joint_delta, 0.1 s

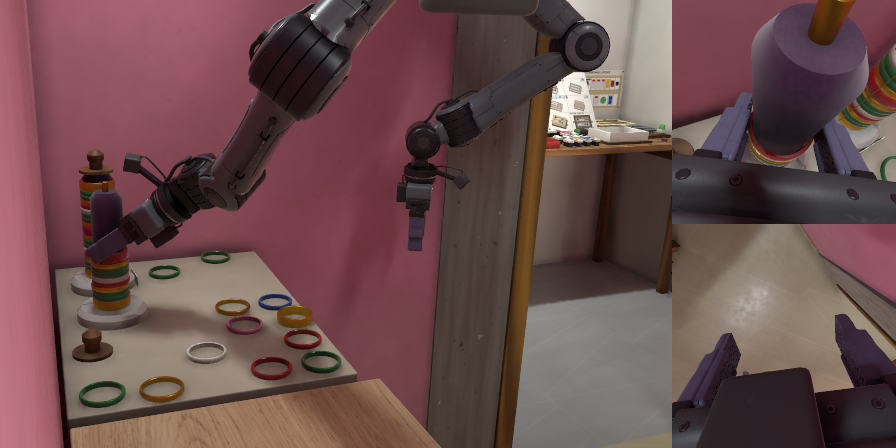R joints -55 9 -12 118 10 -63 6, 80 -215 39, 0 0 -100, 0 -100 0, 94. L joints 37 43 -90 88 25 -42 -107, 561 225 122, 82 0 -58, 0 -100 0, 58. Torso joints 615. Base. Camera 28 1309 519, 14 -95 -29, -99 -15 3

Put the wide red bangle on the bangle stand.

L500500500500500500500514 B500500500
